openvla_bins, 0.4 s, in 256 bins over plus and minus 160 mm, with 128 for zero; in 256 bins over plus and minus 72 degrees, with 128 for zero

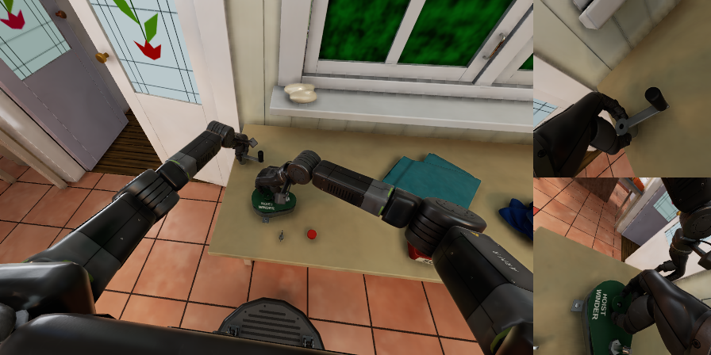R 4 59 739, 2 59 81, -88 -38 30, 17, tips 15 24 124, 15 67 125, 6 45 62, -10 43 55, -22 42 50. L -100 -90 883, 0 62 78, -29 75 -59, 24, tips 13 -27 124, 23 -65 125, 7 -67 125, -10 -43 56, -22 -42 51. Base. Head 7 51. Camera 679, 0 -62 -79

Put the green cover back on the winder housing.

128 133 134 128 128 128 5 128 128 128 128 128 128 128 128 128 128 128 128 128 128 128 128 128 128 128 128 128 23 129 128 128 128 128 128 128 128 128 128 128 128 128 128 128 128 128 128 128 128
